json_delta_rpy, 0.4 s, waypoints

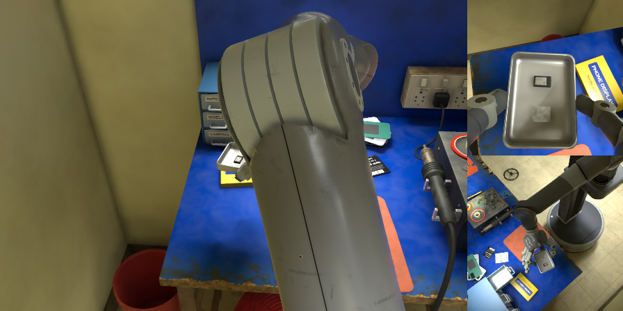R 236 -625 197, 55 -15 -82, -26 -97 0, 75, tips 0 -54 176, 30 95 176, 0 44 178, -30 95 176. Camera 168 93 793, 11 -76 -64, -99 -11 -5

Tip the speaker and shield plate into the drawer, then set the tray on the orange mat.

{"arm": {"position": {"x": -63.9, "y": -87.9, "z": 32.8}, "rotation": {"roll": -3.5, "pitch": 6.0, "yaw": -6.7}, "grip": 0.39, "thumb": {"thumb_x": 0.0, "thumb_y": 11.5, "thumb_z": -0.7}, "index": {"index_x": 0.0, "index_y": 0.1, "index_z": -0.1}, "middle": {"middle_x": 0.0, "middle_y": -15.4, "middle_z": -2.3}, "ring": {"ring_x": 0.0, "ring_y": -0.1, "ring_z": 0.1}}}
